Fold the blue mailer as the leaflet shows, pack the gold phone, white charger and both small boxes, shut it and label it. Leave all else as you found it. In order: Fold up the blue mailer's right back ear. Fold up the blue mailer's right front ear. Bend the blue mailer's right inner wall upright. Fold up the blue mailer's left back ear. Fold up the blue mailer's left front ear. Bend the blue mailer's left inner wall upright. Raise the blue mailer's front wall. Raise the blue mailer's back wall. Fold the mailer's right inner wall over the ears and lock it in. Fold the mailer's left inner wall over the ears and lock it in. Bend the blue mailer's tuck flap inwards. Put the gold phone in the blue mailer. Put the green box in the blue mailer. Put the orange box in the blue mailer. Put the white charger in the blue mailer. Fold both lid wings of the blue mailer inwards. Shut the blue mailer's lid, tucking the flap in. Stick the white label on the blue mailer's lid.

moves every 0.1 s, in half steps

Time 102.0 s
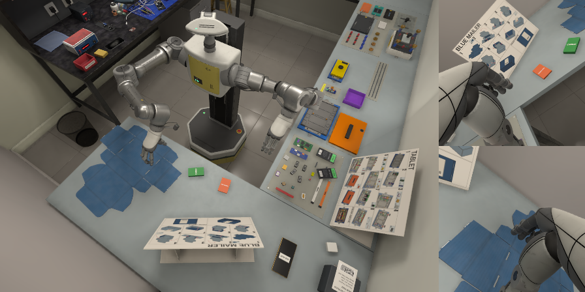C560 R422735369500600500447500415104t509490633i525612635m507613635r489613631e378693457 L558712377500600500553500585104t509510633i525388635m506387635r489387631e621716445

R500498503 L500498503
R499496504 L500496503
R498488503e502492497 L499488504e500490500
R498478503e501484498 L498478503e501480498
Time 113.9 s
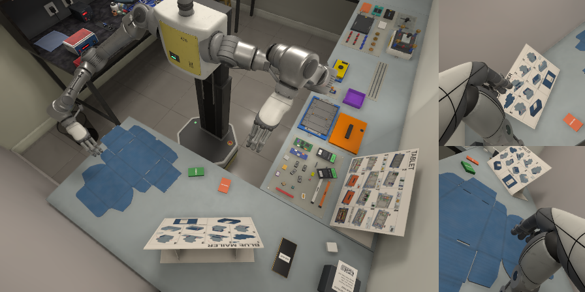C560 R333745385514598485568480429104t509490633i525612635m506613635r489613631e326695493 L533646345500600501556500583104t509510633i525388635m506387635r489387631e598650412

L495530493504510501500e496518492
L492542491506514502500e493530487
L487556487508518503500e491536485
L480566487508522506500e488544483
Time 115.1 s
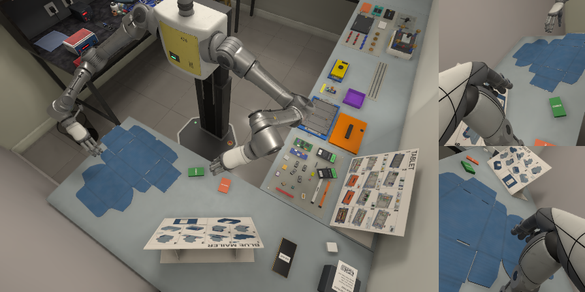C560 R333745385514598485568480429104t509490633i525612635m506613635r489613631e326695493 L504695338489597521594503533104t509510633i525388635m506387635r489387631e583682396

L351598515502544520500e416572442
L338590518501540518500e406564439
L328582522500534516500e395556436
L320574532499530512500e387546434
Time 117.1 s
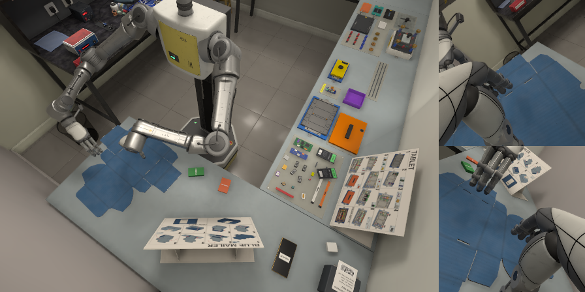C560 R333745385514598485568479429104t509490633i525612635m506613635r489613631e326695493 L391741378499600501581501441104t509510633i525388635m506387635r489387631e498691359

L503498500
hold
hold
hold
L503498502
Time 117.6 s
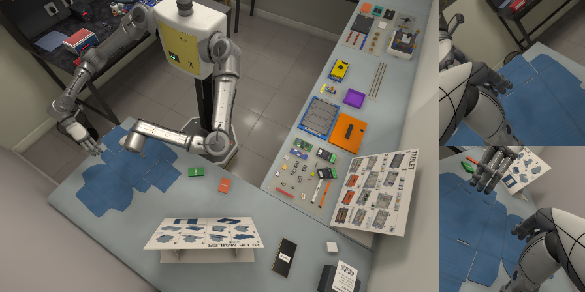C560 R333745385514598485568479429104t509490633i525612635m506613635r489613631e326695493 L391741378499600501581502441104t509510633i525388635m506387635r489387631e498691359

L506496502
hold
hold
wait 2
Ri498500500m499490500r500496501
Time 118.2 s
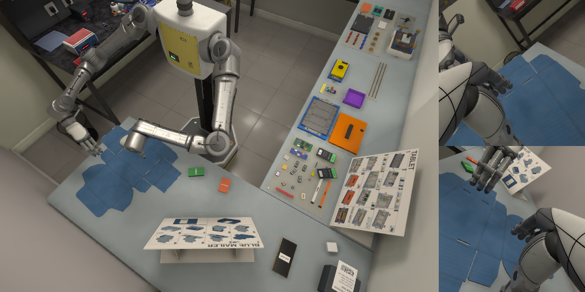C560 R333745385514598485568479429104t509490633i525612635m506613635r489613631e326695493 L391740378499600501581502441104t509510633i525388635m506387635r489387631e498691359

Ri495500500m498463491r499475499
Ri493500500m499442467r499439478 L502498501
Ri494500499m501451451r500438450
Rm501475461r502463445
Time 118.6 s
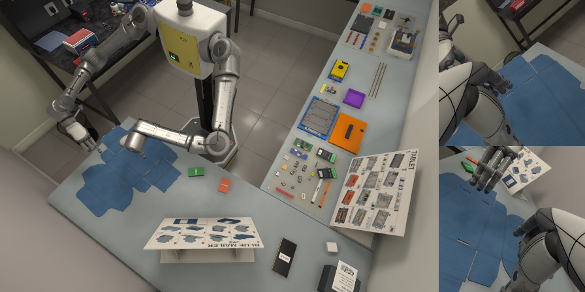C560 R333745385514598485568479429076t509490633i518611635m505554603r488552608e326695493 L391740378499600501581502441104t509510633i525388635m506387635r489387631e498691359

Rm501493483r502491464
Rm501499496
Rm500499494r500500496
R502500501t501504501i499500500 L503506502
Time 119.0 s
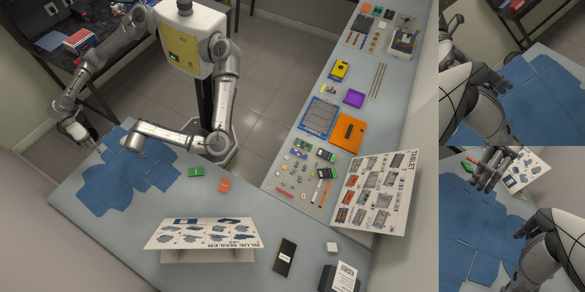C560 R333745385514598485568479429071t509490633i517608636m507548584r489543572e326695493 L391740378499600501581502441104t509510633i525388635m506387635r489387631e498691359

R504508501t501508501i499497500 L503528502
R506516502t502510501i500494500 L503552502
R506522502t501510500i500491500 L503568502
R504522501t501509500i500491499 L505572504
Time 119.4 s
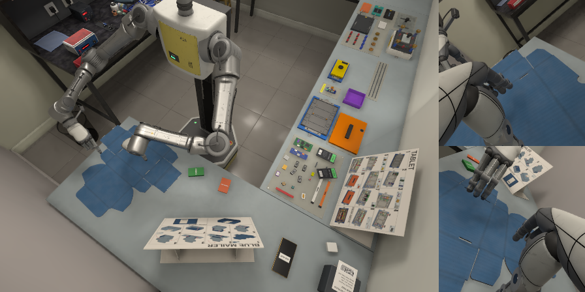C560 R333748385514598485568479429056t510501634i516601636m506547580r489543571e327697493 L391750378499600501581502441104t509510633i525388635m506387635r489387631e498695362

R507522501t502509497i500491496 L505568504
R506520502t502510493i500491493 L503560502
R506520502t502510491i500491491 L503548502
R504518501t502509491i500491492 L502536501
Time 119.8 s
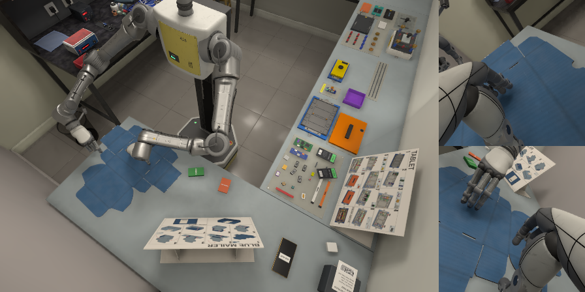C560 R334753385514598485568479429036t513514628i516587629m506547580r489543571e328699492 L392762378499600501581502441104t509510633i525388635m506387635r489387631e498701365

Rt501504495i500496495 L503518500
Ri500496498
Rt500500499
Rt500501499 L502500501
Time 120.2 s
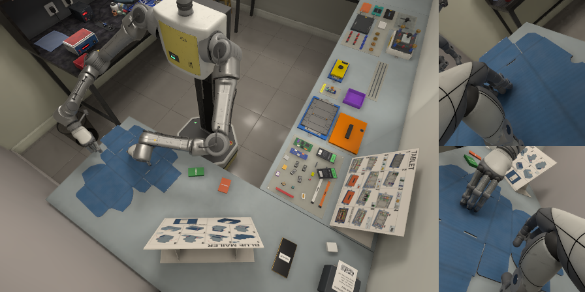C560 R334754385514598485568479429029t514518623i516581624m506547580r489543571e329700492 L392765378499600501581502441104t509510633i525388635m506387635r489387631e498702366

Rt500503500
Rt500501501i501498499
R503496502t500499500i500500499
Rt500499500
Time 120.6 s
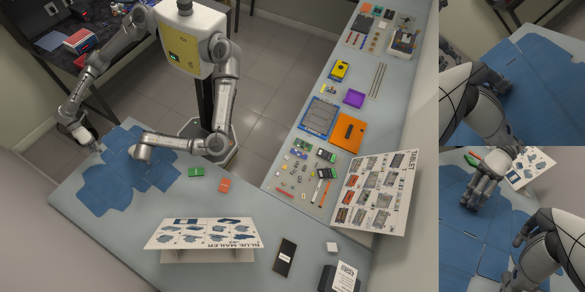C560 R334754385514598485568479429027t515519623i517579623m506547580r489543571e329700492 L392765378498600501581502441104t509510633i525388635m507387635r489387631e498702366

Rt500503500i500497500m500500499r500500499
R503498500498500499500t500507499i501493499m501500497r500500497
Rt500509499i501491498m501500496r500500497
Rt500499500i499504501m500500502r500500501
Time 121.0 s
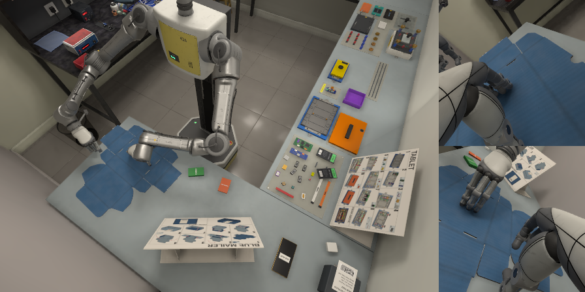C560 R334754385515598485568479430019t515525622i518573622m507547577r489543569e329700492 L392765378498600501581502441104t509510633i525388635m507387635r489387631e498702366

L502502501
L502508501
Ri500502500 L502514501
L504520501
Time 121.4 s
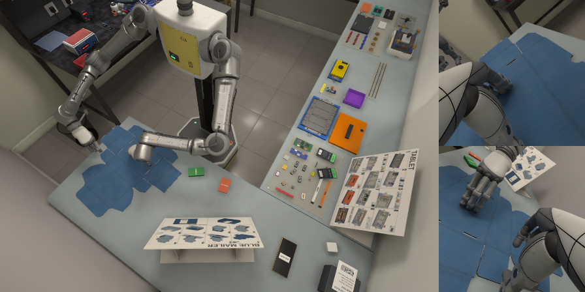C560 R335754385515598485568479430026t515521622i517580624m507547581r489543571e329700492 L392765378497600501581503441104t509511633i525388635m507388635r489387631e498702366

L504524501m499500501
L503528500
L503530500m499499502
Lt500498501
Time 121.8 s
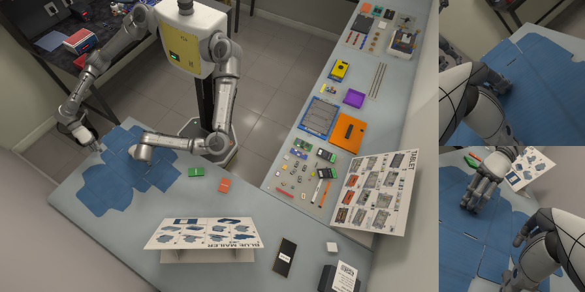C560 R335754385515598484568478430026t515521622i517580624m507547581r489543571e329700492 L391765378496600501581503441104t508512632i525388635m507388634r489387631e497703367

Lt500497501
Lm499498503
Lt501496501
R501510498 L506532499m498497503
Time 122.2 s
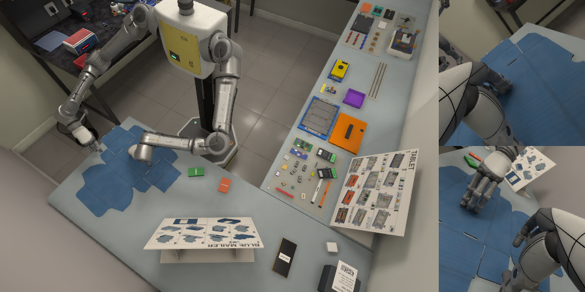C560 R335754385515598484568479430026t515521622i517580624m507547581r489543571e329700492 L391765378496600501581504441104t508512632i525388635m507388635r489387631e498703367

R504526495 L504534501
R505540494 L504536501t501495502
R506542492 Lt501494502
R505542494 Lm497496501
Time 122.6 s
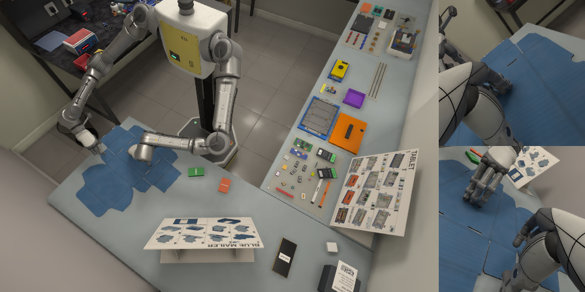C560 R336762384515598485568478430026t515521622i517580624m507547581r489543571e332703490 L391765378495600501581504441104t508512632i525388635m507389635r489387631e498703367

R501538496 Lt501493502
R502530497
R502520497 Lt501493502m497496502
R508510493 Lt501492502m497495502
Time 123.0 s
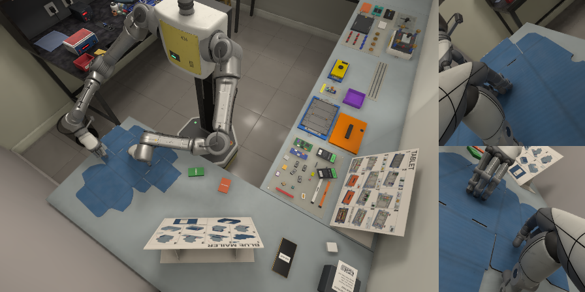C560 R337767384515598484568478430026t515521622i517580624m507547581r489543571e334705488 L391765378496600501581504441104t509512632i525388635m507388635r489387631e498703367

R511504489
R510500490
R508498493500500500500 Lt501491502m496495501
R504490495t501505500
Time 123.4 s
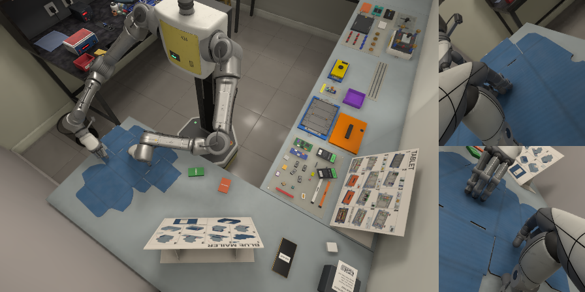C560 R338766383514598485568479429031t514516623i517580624m507547581r489543571e334705487 L391765378496600501581504441104t509512632i525388635m507388635r489387631e498703367

R504478495t501506499
R508466493t501507499 Lt501490503
R513456490t502508499
R521454483t502509499 Lt501490502m496494501
